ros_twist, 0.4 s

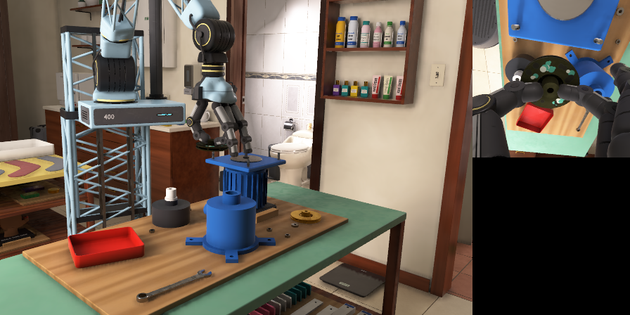R 673 88 1038, -1 0 -100, 92 39 0, 19, tips 0 -23 157, 30 95 176, 0 19 159, -30 94 176. Base. Camera 1687 -441 1240, -84 50 -21, 51 86 2

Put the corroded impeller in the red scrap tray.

twist: {linear: {x: 0.042, y: -0.174, z: -0.083}, angular: {x: 0.00, y: 0.01, z: 0.23}}
gripper: {position: 0.004}
thumb: {thumb_x: 0.000, thumb_y: 0.000, thumb_z: 0.000}
index: {index_x: 0.000, index_y: 0.000, index_z: 0.000}
middle: {middle_x: 0.000, middle_y: 0.000, middle_z: 0.000}
ring: {ring_x: 0.000, ring_y: 0.000, ring_z: 0.000}
cmd_vel: {linear: {x: 0.000, y: 0.000}, angular: {z: 0.000}}
